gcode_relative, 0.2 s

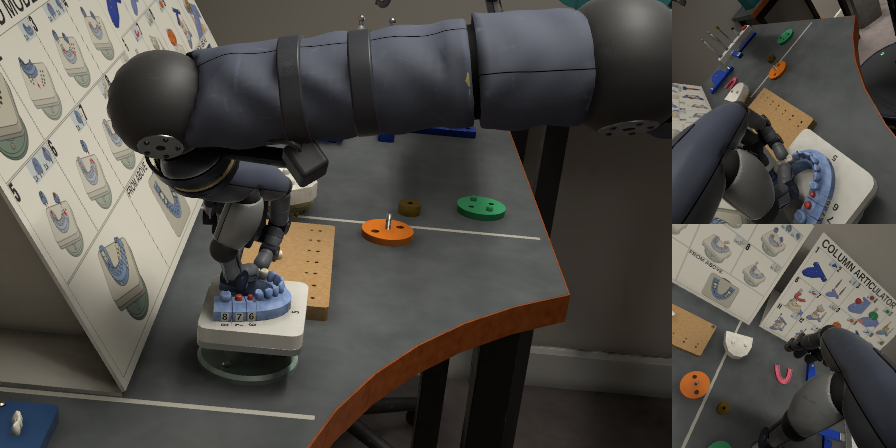R 438 49 241, 0 0 -100, 100 0 0, 96, tips 15 -12 123, 21 106 124, 4 106 125, -13 107 122, -28 104 102. L 541 399 63, -2 -13 -99, 25 96 -13, 0, tips 18 -35 106, 19 -54 108, 6 -45 64, -10 -42 57, -22 -41 52. Camera 361 1225 472, 13 -91 -39, -98 -17 9

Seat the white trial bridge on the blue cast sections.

T2 G91 G1 X0.1 Y0.0 Z-0.3 A0.0 B0.0 C0.0 S1.8
T2 M100 (thumb) -0.1 5.5 0.5
T2 M100 (index) -1.0 -6.2 2.9
